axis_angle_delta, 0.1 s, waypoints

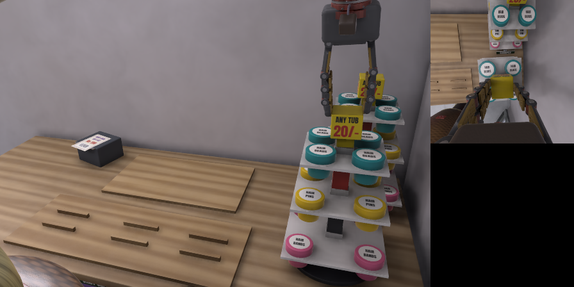R 586 -406 375, 10 -7 -99, 14 -99 8, 55. Base. Camera -122 -487 618, 80 42 -43, 45 -89 -4

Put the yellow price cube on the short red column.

position: -0.1 0.1 -0.4; rotation: -0.60 -0.03 0.80 2.8; gripper: 4.5
base: 0.0 0.1 0.0
